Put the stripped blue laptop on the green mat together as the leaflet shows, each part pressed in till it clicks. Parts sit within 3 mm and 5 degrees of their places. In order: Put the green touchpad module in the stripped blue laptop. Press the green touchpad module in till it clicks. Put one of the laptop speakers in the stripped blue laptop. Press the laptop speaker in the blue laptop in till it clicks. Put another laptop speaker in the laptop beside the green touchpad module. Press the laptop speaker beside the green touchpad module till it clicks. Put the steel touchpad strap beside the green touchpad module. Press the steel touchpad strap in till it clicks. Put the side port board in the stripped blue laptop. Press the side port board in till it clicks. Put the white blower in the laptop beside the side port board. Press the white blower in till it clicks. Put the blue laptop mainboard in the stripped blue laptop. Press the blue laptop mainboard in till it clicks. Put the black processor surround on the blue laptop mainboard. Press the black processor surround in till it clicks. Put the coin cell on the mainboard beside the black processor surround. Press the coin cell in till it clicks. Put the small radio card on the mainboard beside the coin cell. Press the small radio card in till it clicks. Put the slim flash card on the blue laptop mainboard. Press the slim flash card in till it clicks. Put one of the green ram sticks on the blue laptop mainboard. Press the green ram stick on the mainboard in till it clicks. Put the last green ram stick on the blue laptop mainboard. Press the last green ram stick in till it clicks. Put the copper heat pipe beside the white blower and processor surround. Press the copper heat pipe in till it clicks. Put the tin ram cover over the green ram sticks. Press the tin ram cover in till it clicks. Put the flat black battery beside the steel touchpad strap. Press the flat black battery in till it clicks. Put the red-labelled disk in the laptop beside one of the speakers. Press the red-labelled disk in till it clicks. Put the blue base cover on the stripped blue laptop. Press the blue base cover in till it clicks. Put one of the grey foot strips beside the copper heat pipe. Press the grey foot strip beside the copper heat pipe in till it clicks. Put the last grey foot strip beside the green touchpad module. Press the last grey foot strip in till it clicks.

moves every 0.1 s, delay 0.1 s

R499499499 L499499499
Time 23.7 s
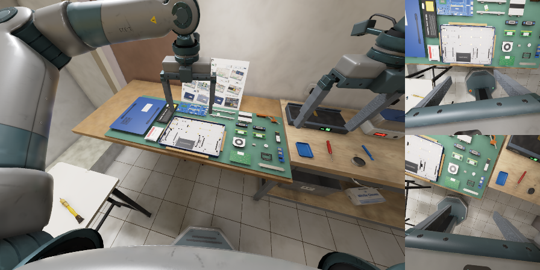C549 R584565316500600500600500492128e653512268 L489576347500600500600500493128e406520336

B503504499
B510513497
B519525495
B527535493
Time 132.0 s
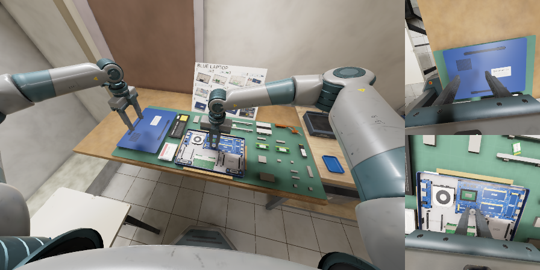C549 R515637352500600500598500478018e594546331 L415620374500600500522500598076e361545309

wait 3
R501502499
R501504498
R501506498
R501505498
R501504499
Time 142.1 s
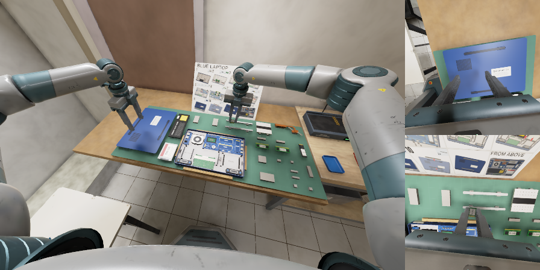C549 R542628388500600501594500466021e601544328 L415620374500600500522500598076e360546309

R480496478499526501500
R480497478500526501500
R480499478500526500500
R481499479500526500500
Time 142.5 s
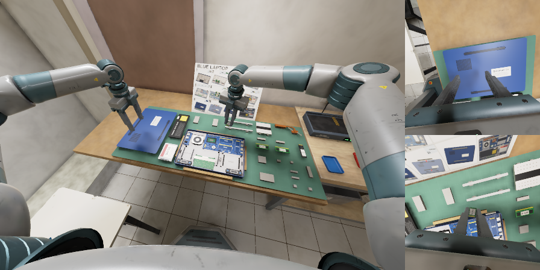C549 R535628381500600500580501440021e601542328 L415621374500600500522500598076e360546309

R480499479499526500500
R480499479499526501500
R480499479500526501500
R481499479500525500500
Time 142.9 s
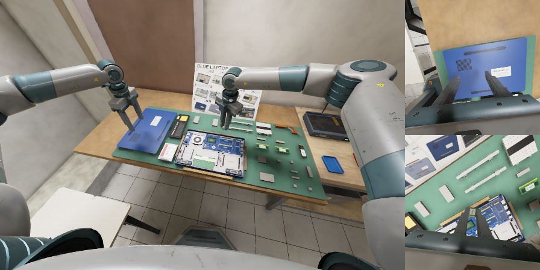C549 R528628374500600500556500417021e598541329 L415621374500600500522500598076e361546309

R481499479500525500500
R480499479500526500500
R480499478500526501500
R480500479500526501500e487496504
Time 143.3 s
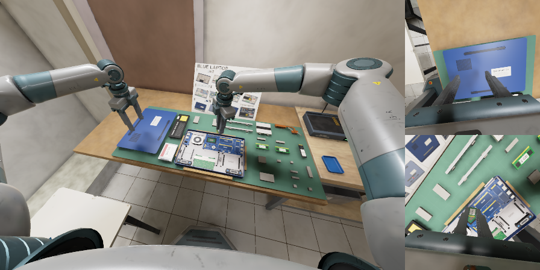C549 R522628368500600500534500406021e596540330 L415621374500600500522500598076e361546309

R480500478500526500500e486495504
R480501479499526500500
R480501479499526500500
R481504479500526500500
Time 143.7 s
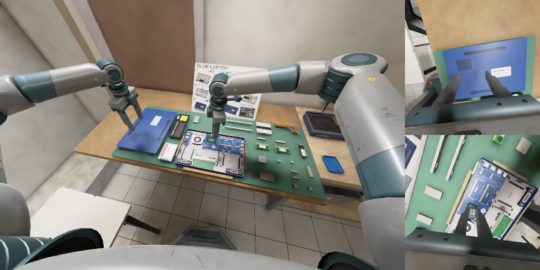C549 R514628361500600500501500400021e591538331 L415620374500600500522500598076e361546309

R481507480500524500500
R483513481500518501500
R486519484
R491521489
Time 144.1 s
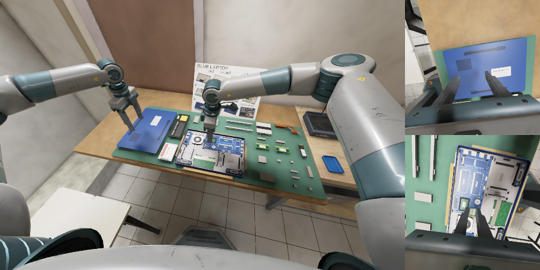C549 R508632355500600500479500402021e587540333 L415620375500600500522500598076e361546310

R495520494500501500500
R498513497
hold
R501502499
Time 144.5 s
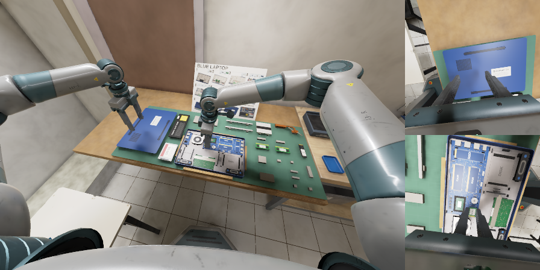C549 R507637354500600500478500402021e586543333 L415620374500600500522500598076e361546309

hold
hold
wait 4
R502501499
R502503499
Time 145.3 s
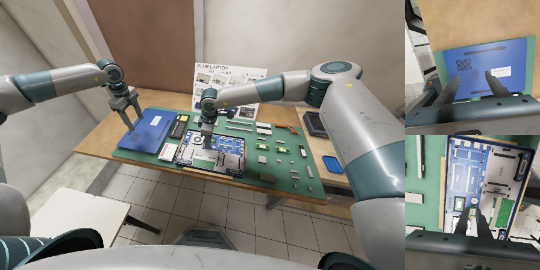C549 R507638354500600500479500402021e586544333 L415620374500600500522500598076e361546309

R502505499
R501505499
hold
R501502499
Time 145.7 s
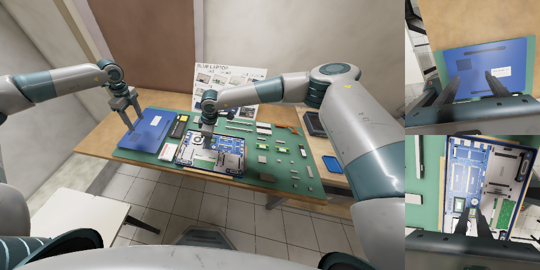C549 R507639354500600500479500402021e586545333 L415620374500600500522500598076e361546309

hold
R501500499501500500504
hold
hold
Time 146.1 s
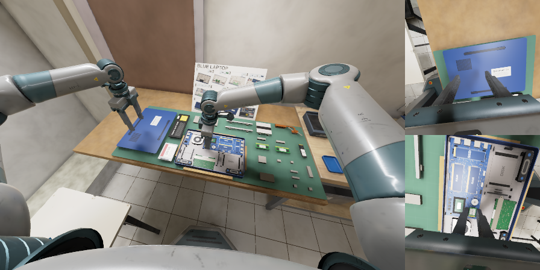C549 R507640354500600500479500402025e586545333 L415620374500600500522500598076e361546309

R500499499500500500500
hold
R501496499
R501494499
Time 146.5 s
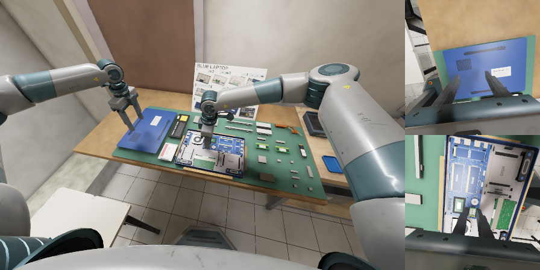C549 R507640354500600500479500402025e585545333 L415620374500600500522500598076e361546309

R500493499
R499496499
hold
hold
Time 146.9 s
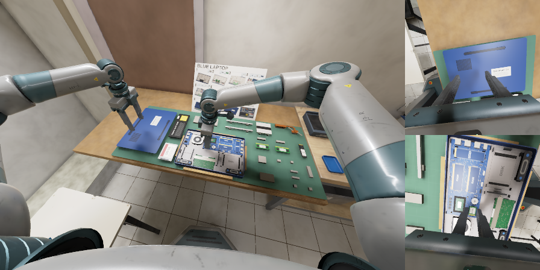C549 R507638354500600500479500402025e585544333 L415620374500600500522500598076e361546309

hold
R501499499500500500475
hold
hold
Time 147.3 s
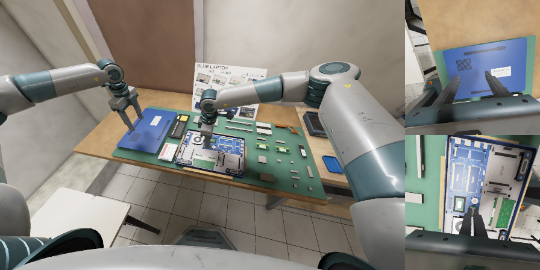C549 R507638354500600500479500402000e585544333 L415620374500600500522500598076e361546309

hold
R500501499
R500505499
R501509498
R501513498
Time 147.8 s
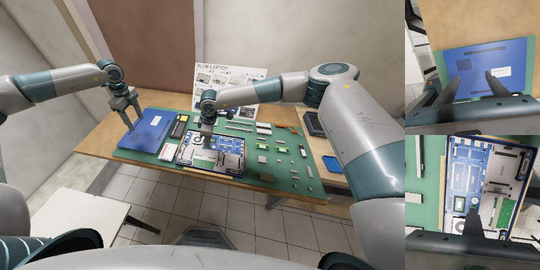C549 R507639354500600500479500402000e585545334 L415620375500600500522500598076e361546310

R501515498
R501519499
R501521499
hold
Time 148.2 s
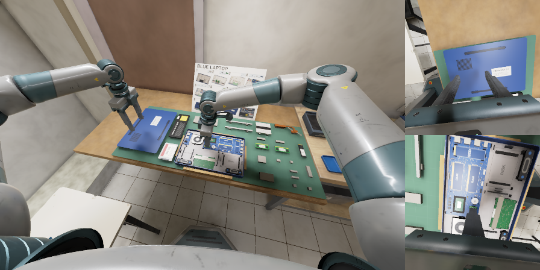C549 R506640356500600501478501402000e584546335 L415620375500600500522500598076e361546311

hold
hold
R502509498
R502497498
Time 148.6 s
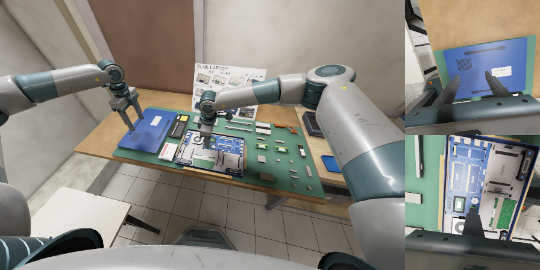C549 R506640356500600501478501402000e584546335 L415620376500600500522500598076e361547311

R506481498e506486498
R512465498e515476495
R528456496e529470490
R544460495e542474485
